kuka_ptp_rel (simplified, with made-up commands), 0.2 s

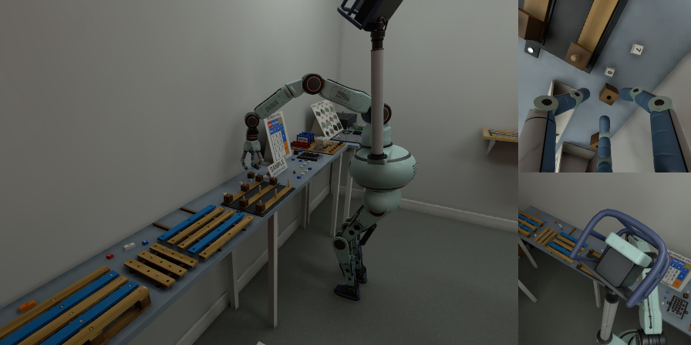R joints -36 54 66 -5 54 38, 508 377 873, 1 1 -100, 100 0 1, 50, tips 0 -33 147, 28 17 147, -29 16 147. Torso joints 291. Base. Camera -328 1642 1433, 49 -79 -37, -85 -53 -2

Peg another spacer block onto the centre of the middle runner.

PTP_REL {A1 0.85, A2 2.05, A3 -2.72, A4 0.18, A5 1.09, A6 -0.96}
